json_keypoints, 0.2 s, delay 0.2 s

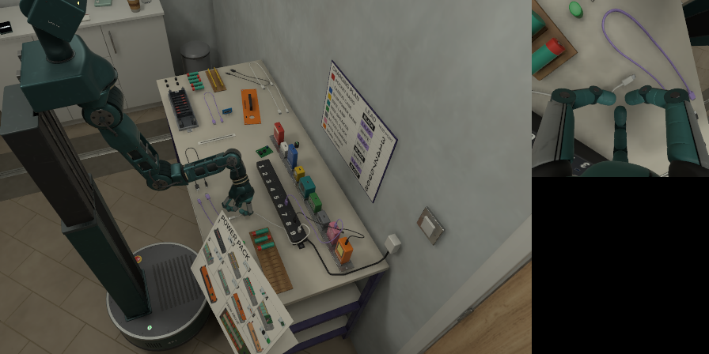R 421 -118 49, -17 1 -98, -43 90 9, 15, tips 0 -16 137, 14 8 137, -14 8 136. Base. Camera 204 -963 1298, 23 59 -77, 94 -35 1
{"arm": {"points": [441.5, -119.1, 166.8, 428.4, -133.4, 47.1, 413.0, -101.6, 50.2], "thumb": [0.0, -16.1, 136.5], "index": [14.2, 8.2, 136.7], "middle": [-13.5, 7.8, 136.4]}, "base": [0.0, 0.0, 0.000]}

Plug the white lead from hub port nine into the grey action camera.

{"arm": {"points": [439.0, -118.6, 159.2, 426.0, -133.0, 39.5, 410.3, -101.3, 42.6], "index": [14.3, 8.2, 136.6], "middle": [-13.7, 7.9, 136.4]}}
